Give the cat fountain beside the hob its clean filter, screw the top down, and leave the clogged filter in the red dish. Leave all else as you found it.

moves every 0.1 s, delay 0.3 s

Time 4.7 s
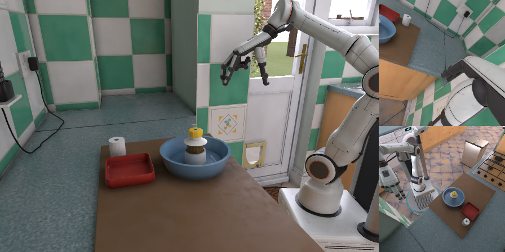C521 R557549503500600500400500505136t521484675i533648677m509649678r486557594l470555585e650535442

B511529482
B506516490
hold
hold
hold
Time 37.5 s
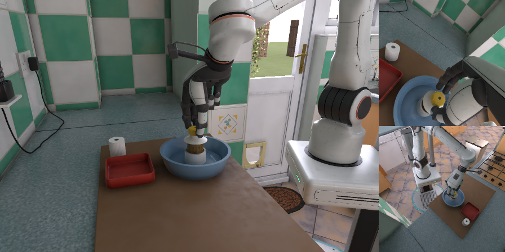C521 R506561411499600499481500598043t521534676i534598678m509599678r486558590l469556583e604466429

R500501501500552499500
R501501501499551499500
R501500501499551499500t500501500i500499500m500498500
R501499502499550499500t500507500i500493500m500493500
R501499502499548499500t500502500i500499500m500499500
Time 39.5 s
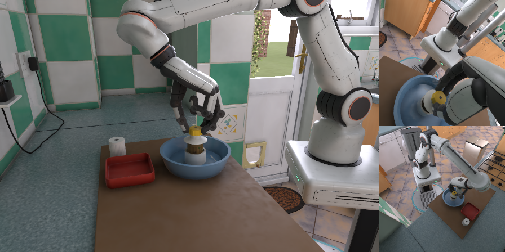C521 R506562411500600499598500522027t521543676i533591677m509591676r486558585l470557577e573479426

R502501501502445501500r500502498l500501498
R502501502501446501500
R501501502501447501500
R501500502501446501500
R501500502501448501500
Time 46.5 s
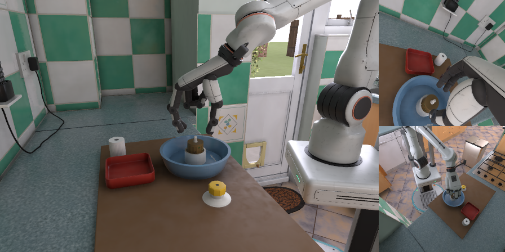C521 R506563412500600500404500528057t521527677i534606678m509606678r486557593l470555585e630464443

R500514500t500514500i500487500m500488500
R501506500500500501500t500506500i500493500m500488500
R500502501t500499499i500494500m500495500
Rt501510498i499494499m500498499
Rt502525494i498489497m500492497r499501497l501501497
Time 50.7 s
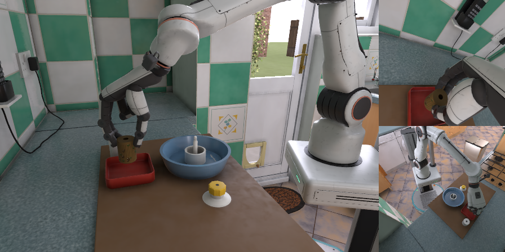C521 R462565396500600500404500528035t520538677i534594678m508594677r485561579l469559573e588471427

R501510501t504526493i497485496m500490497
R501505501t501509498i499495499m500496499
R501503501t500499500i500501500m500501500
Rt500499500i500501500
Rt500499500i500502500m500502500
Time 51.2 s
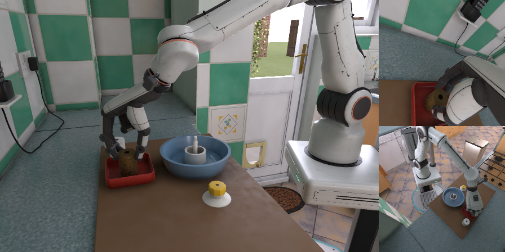C521 R462575396500600500404500528035t520538677i534594678m508594677r485561579l469559573e586472426

Rt500499500i500502500m500502500
Rt500495500i500506500m500506500r500499502l500499502
Rt501493499i500507499m500508500l500500504
Rt501495500r500497508l501497507
Rt501499500i499502500m501501500r500498506l501499504
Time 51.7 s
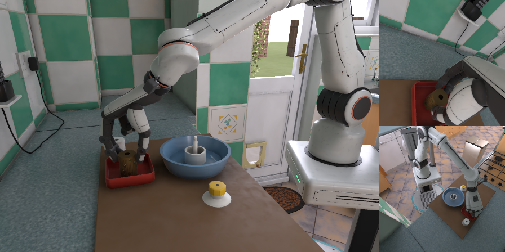C521 R462576396500600500404500528041t520535677i534597679m508597677r485561579l469559573e585472426

R502497502t501498500i499503500m501502500l502497505
R502490501r500500503l501498504
R501481502i500502500r500500503l501498504
R497473507r500500503
R493471515r500500503l501500502
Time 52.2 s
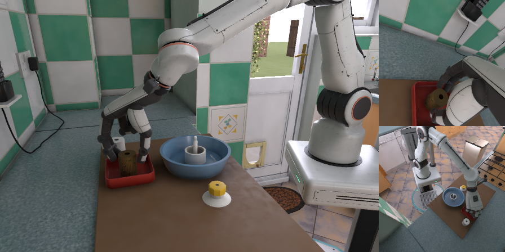C521 R462576397500600500404500528054t521529677i534604678m509604677r486558587l469557580e585472426

R486481526r500500503
R479491536l500501501
R477498540
R479498537
R485498529
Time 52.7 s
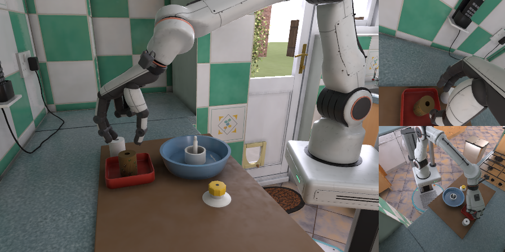C521 R459564403500600500404500528058t521527676i533606678m509606677r486558592l470555584e587471428

R490497520
R496498509
hold
R501499501
hold
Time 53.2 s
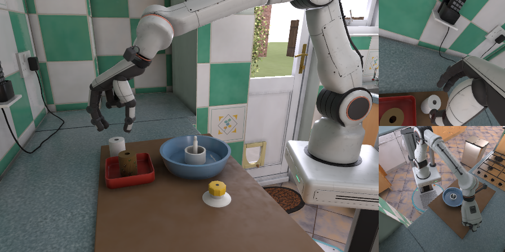C521 R448564419501600499404501528058t521527676i533606678m509606678r486558593l469556585e580474432

R501500501
R502506502i500499500
R503514503
R503521503
R502523502t500502500i500498500m500498500
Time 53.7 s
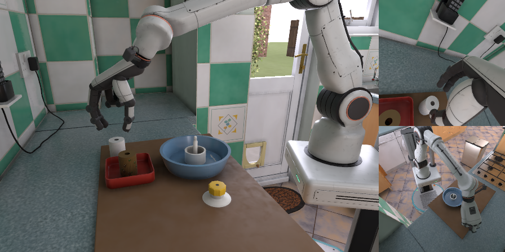C521 R448564420500600500404500528058t521527676i533606678m509606678r486558593l469556585e580474432

R502519501t500508500i500492500m500492500
R501513501t500511500i500488500m500489500
Rt500511500i500488500m500489500
R501501501t500509500i500495500m500496500
Rt500503499
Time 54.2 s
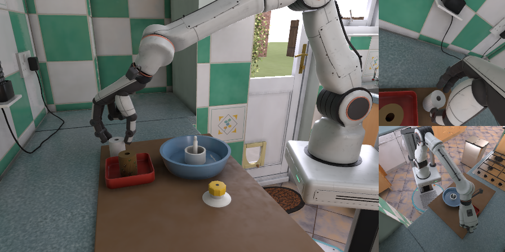C521 R448575421500600500404500528047t522532676i534600678m509600678r486558593l469556585e578475432

Rt501515496i499492497m499494497r500500497l501500497
Rt503525492i498486495m499488495r500500496l501501496
Rt503529491i498484495m499487495r500500496
Rt503529491i498483495m500486495r500500496l501501496
Ri497483496r500501496
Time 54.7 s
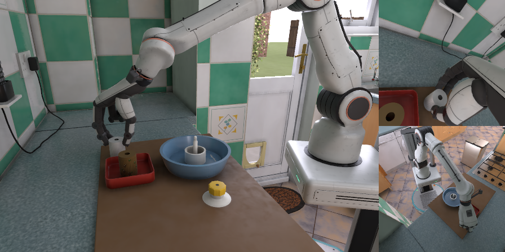C521 R448576421500600500404500528036t521537676i534595678m509594677r486558591l470556583e577475432

R501497500r500501496l501501497
R501489500r500501496l500501497
R503480500t503526493i498485496m499488496r500501496l500501497
R509472500t503520495i498488497m500491497r500501496l500501497
R518468498r499501497l500501497
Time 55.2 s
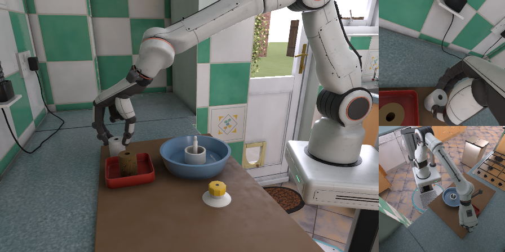C521 R448575421500600500404500528035t521538676i534594678m509594677r486558585l470557577e577475432

R531473496t503522494i498487496m500490497r499501497l500501497
R543482494t503523494i498486496r499502498
R547487493t503525493i498485496m499489496
R549487493t503528492i498484496m499487496
R548488493t503529491i497483495m500487495
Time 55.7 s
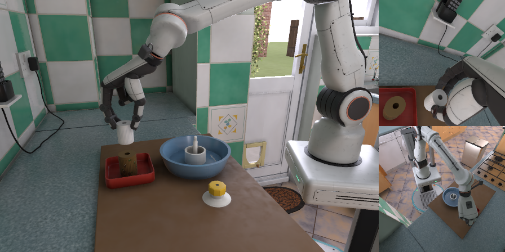C521 R458561419499600500404499528035t521538676i534594678m509594677r486560580l469559572e588470433

R548488493
R549488493
R548488493
R546488493
R542489493
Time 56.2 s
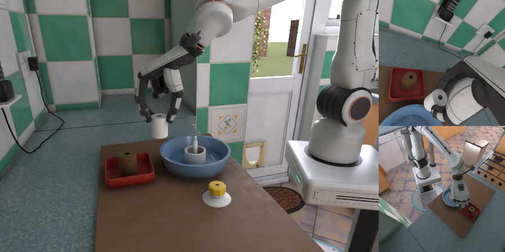C521 R484555415498600500404498529035t521538676i534594678m509593677r485561579l469559572e612464437

R531495495
R520500497
R510502499
hold
Rt503523494i498486496m500490497
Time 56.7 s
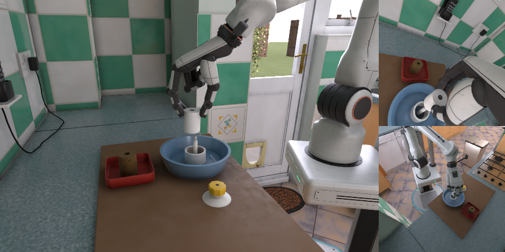C521 R505550412498600500404498529035t521538676i534594678m509593677r485561579l469559572e633464444

Rt502520495i498488497m500491497
hold
hold
R500500501
hold
R500500500
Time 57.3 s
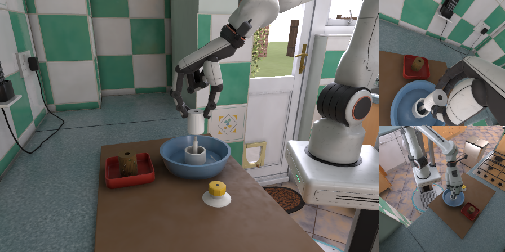C521 R506551412500600500404500528035t521537676i534594678m509594678r485561579l469559572e634465445

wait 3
R501508502
R501517502
R501524501t503522494i498487496
R500526501
R500529501
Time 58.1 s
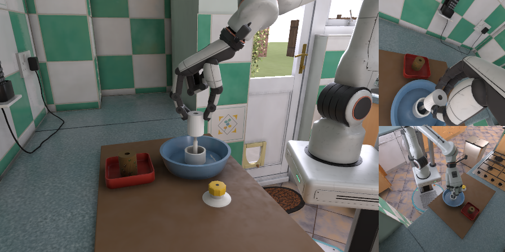C521 R506554412500600500404500528035t521537676i534594678m509594678r485561579l469559572e633465444

R501532501t503525493i498486496m500489496
R501530501t503528492i498484496m500488496
R501524501t503530491m499487495
R502519501
R502515501i497484495
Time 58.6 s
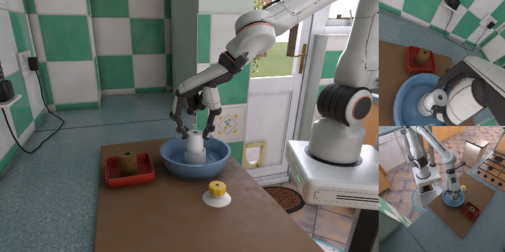C521 R506568412500600500404500528035t521537676i534594678m509593677r485561579l469559572e629464443

R501510501
hold
hold
R501506502t503522494i498488497m500491497
R501505502t501508498i499496499m500497499
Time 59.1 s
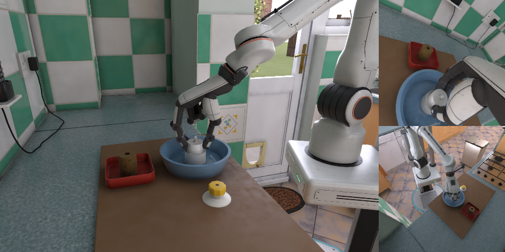C521 R506573411499600500404499528034t521538676i534594678m508593677r485561579l469559572e626464441

R501504502t500499500i500501500m500501500
R501501502t500499500i500501500m500501500
R501493501t500499500i500502500m500502500
R501482501t500498500i500502500m500502500
R501470501t500495500i500506500m500506500r500499502l500499502
R502465498t500493500i500508500m500508500
R505476485t500495500i500506500m501507501r500497508l501497507
R509490470r500498506l501499504
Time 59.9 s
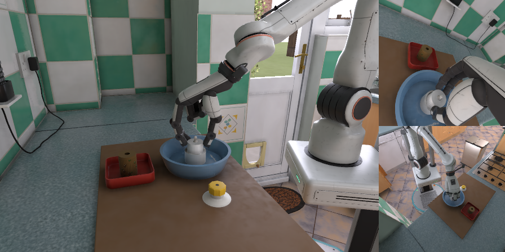C521 R506570412500600500404500528040t521534676i534597678m508596677r485561579l469559572e628464442

R511503461l501498507
R513509457r500500503l501499506
R513512456
R513513456r500500503
R512512458r500500503l501500501
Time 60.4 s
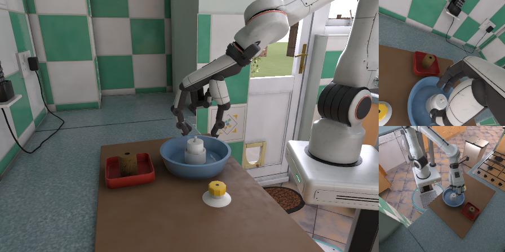C521 R510561400499600500404499529055t521528676i534604678m509604678r486558587l469557579e629464444

R512511461r500500503l501500501
R510508470r500500503
R507505480r500499502
R503502491
hold
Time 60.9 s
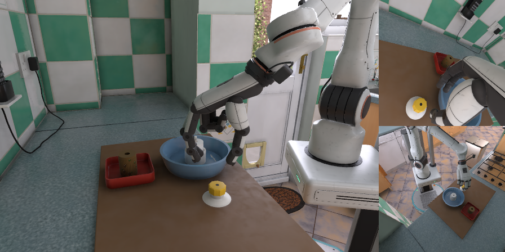C521 R516567377499600501404499529055t521528676i534604678m509604678r486558592l470556584e619464438

hold
hold
R500507502t500502501i500498500m500498500
R500515503t501503500
R500522503t501512498i499494499m500494498r500501497l500500497
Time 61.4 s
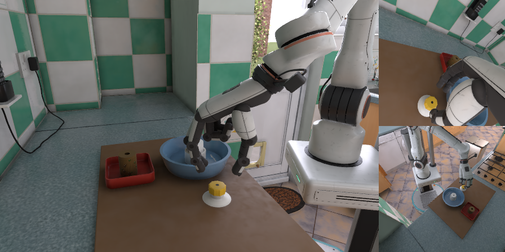C521 R518569371499600500404499528055t521528676i534604678m509604678r486557594l470556585e617464436

R500524502t500504500i500496500m500497500r500501500l501500500
R500520502t500506500i500492500m500493500r500500501l500500501
R500514502t500507501i500490500m500490501
R500506501t500501500i500499500m500499500
Rt501512497i499495499m500495498r500500497l501500498
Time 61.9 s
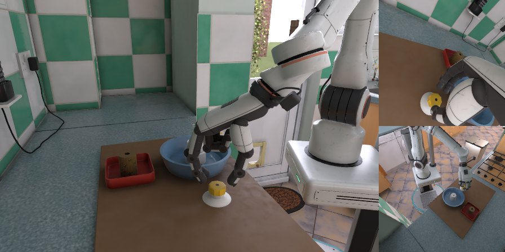C521 R518577372500600500404500528042t522536676i533599678m509599677r486557592l470556583e615464433

Rt502524493i498490497m499491496r500500496l501501496
Rt503534488i498482495m499483494r500500496
Rr500500496l501501496
Ri498481494r500500496l501501497
R501498501t503531489r500501496l501501497
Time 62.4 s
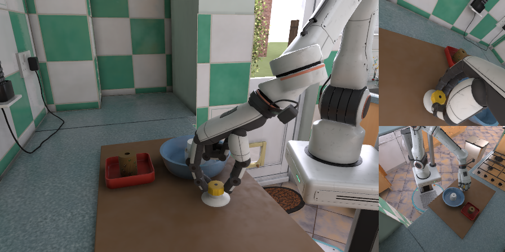C521 R518581372500600500404500528028t522543675i533593678m509592677r486557591l470556582e613464432

R501489501r500501496l500501497
R500479502r500501496l500501497
R498469508
R497466516r499501497l500501497
R494469529
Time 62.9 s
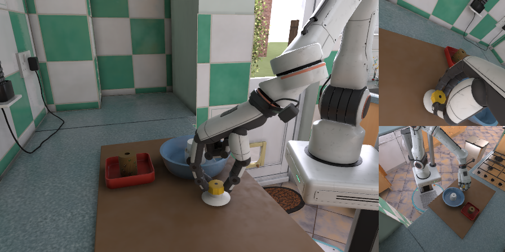C521 R518580372500600500404500528026t522544675i534592678m509591677r486558585l470558577e614464432

R490477541r499502498l500501498
R488481547
R489481548
R490482547r500502499
R490484544
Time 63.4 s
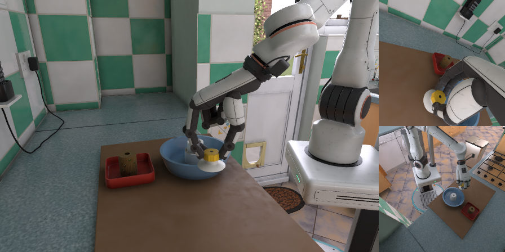C521 R515564384500600500404500528026t522544675i534592678m509591677r486559581l469559573e623464441

R491491534
R493499522
R496503511
R498504505
hold
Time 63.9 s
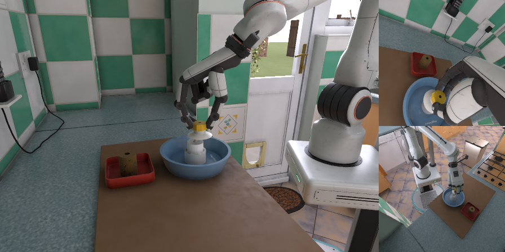C521 R509556407500600499404500528026t522544675i534592678m509591677r486561580l469560572e633465445

hold
hold
R500502502
R500504504
R499505504
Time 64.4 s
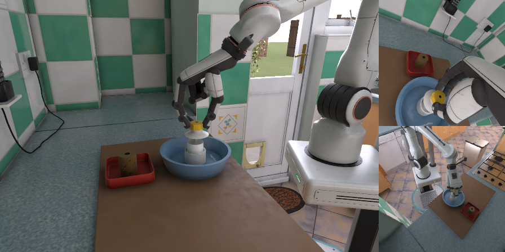C521 R508558410500600500404500528026t522544675i534592678m509591677r486561580l469560572e632464444

R499504503
R499504503
R499504503
R500505501
R501506500
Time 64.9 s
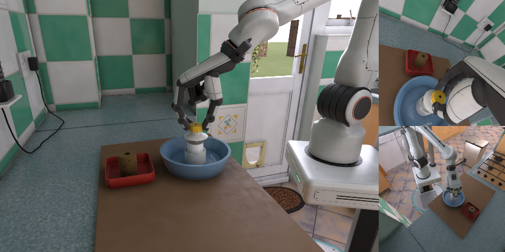C521 R507560411500600500404500528026t522544675i534592678m509591677r486561580l469560572e632464444

R501505501
R501502501
hold
hold
R500502501500508499500
